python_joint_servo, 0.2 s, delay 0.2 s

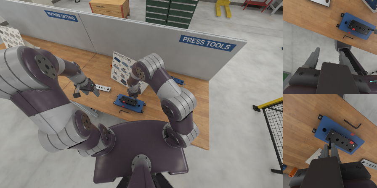R joints -32 32 29 93 -1 25 -164, 393 17 152, 1 0 -100, -28 96 -1, 11. L joints 20 5 18 115 0 41 -34, 359 296 314, 1 0 -100, -25 -97 -1, 66. Torso joints 854. Base. Camera 9 -4 863, 50 -5 -86, -9 -100 0
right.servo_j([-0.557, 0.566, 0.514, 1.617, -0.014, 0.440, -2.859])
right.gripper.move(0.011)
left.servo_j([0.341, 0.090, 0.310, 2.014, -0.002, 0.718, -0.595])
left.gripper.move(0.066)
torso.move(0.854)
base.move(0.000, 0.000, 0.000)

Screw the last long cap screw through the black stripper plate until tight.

right.servo_j([-0.555, 0.578, 0.520, 1.612, -0.015, 0.427, -2.860])
right.gripper.move(0.000)
